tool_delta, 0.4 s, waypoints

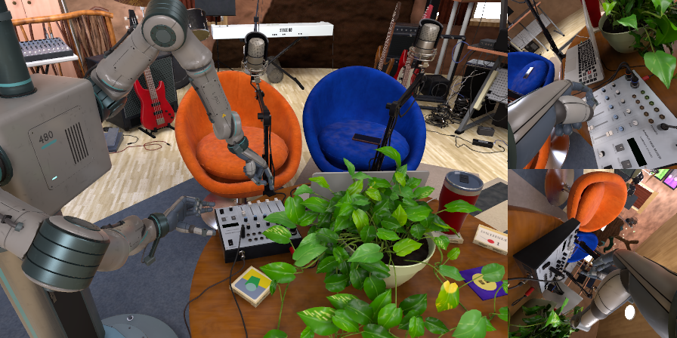R -118 630 755, 98 18 11, -12 3 99, 93, tips 15 -10 122, 24 104 119, 6 105 123, -8 31 78, -18 32 70. L -3 636 918, -15 97 -20, -91 -21 -34, 0, tips 32 -78 95, 29 -110 115, 6 -29 74, -8 -26 69, -19 -29 64. Camera 797, 0 53 85, 100 0 0

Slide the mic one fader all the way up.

R500500500500500500500t500500500i500500500m500500500r500500500l500500501 L461457533509513454500t500500500i500500500m500500500r500500500l500500500
